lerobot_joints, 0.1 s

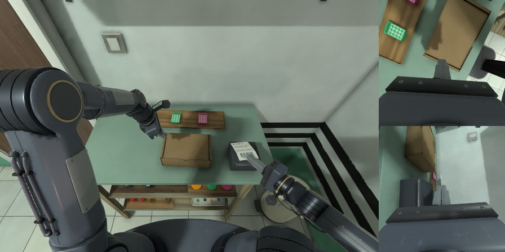R joints 112 72 72 139 30 10 -46, 373 -232 144, 79 59 -15, 17 3 99, 0. L joints -26 35 -26 101 19 42 97, 489 112 139, 11 -32 -94, -95 -30 -1, 0. Torso joints 536. Base. Head 0 50. Camera 48 -1 726, 64 0 -77, 0 -100 0
{"right_j1.pos": 112.3, "right_j2.pos": 71.5, "right_j3.pos": 72.2, "right_j4.pos": 138.9, "right_j5.pos": 29.6, "right_j6.pos": 9.6, "right_j7.pos": -46.3, "right_grip.pos": 0, "left_j1.pos": -25.5, "left_j2.pos": 34.6, "left_j3.pos": -25.9, "left_j4.pos": 101.4, "left_j5.pos": 19.1, "left_j6.pos": 42.0, "left_j7.pos": 97.1, "left_grip.pos": 0, "t1.pos": 536.2, "forward.pos": 0.0, "left.pos": 0.0, "turn_left.pos": 0.0, "pan.pos": 0.1, "tilt.pos": 50.0}

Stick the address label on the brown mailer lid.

{"right_j1.pos": 102.0, "right_j2.pos": 64.2, "right_j3.pos": 69.9, "right_j4.pos": 134.5, "right_j5.pos": 30.3, "right_j6.pos": 15.8, "right_j7.pos": -42.1, "right_grip.pos": 0, "left_j1.pos": -25.5, "left_j2.pos": 34.6, "left_j3.pos": -25.9, "left_j4.pos": 101.4, "left_j5.pos": 19.1, "left_j6.pos": 42.0, "left_j7.pos": 97.1, "left_grip.pos": 0, "t1.pos": 536.1, "forward.pos": 0.1, "left.pos": 0.0, "turn_left.pos": 0.0, "pan.pos": 0.1, "tilt.pos": 50.0}
